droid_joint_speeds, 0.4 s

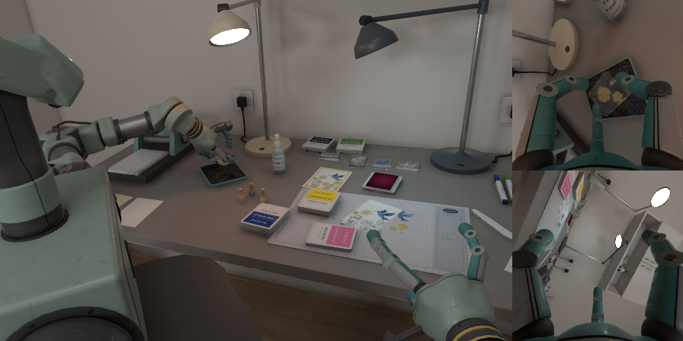R joints 30 4 13 117 -133 109 113, 499 -75 920, 34 94 -1, 2 1 100, 137, tips 0 -77 146, 66 38 147, -66 39 146. L joints 112 102 -107 107 -139 71 -100, 427 661 839, 61 33 -72, 9 -93 -35, 51, tips 0 38 147, 20 -12 143, -34 -20 147. Torso joints 182. Camera 128 -442 1309, 30 85 -43, 92 -37 -8

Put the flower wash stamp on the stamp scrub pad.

[0.00, 0.00, 0.00, 0.00, 0.00, 0.00, 0.00, 0.04, 0.000, 0.000, 0.000, 0.000, 0.000, 0.000, 0.000, 0.000, 0.000, -0.03, 0.05, 0.03, -0.02, -0.01, -0.03, 0.01, 0.74, 0.000, 0.000, 0.000, 0.000, 0.000, 0.000, 0.000, 0.000, 0.000, 0.000]
